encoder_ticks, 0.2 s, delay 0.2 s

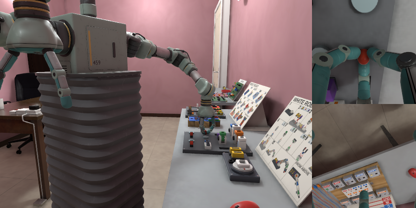R joints 101 80 -85 129 -123 126 125, 329 -380 349, 0 0 -100, 49 87 0, 142, tips 0 -82 147, 71 41 147, -71 41 147. L joints 55 78 -95 98 92 -62 7, 334 504 35, 0 0 -100, -82 57 0, 12, tips 0 14 145, 13 -7 146, -12 -7 146. Torso joints 423. Base. Camera 763 -602 413, -56 81 -18, 82 57 -2
3197,2958,1082,3519,652,3481,3475,142,0,-82,147,71,41,147,-71,41,147,2674,2940,972,3164,3096,1344,2125,12,0,14,145,13,-7,146,-12,-7,146,423,0,0,2048

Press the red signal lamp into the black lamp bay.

3197,2958,1082,3519,652,3481,3475,142,0,-82,147,71,41,147,-71,41,147,2706,2970,991,3208,3126,1283,2146,0,0,-5,135,-12,6,129,13,7,128,423,0,0,2048
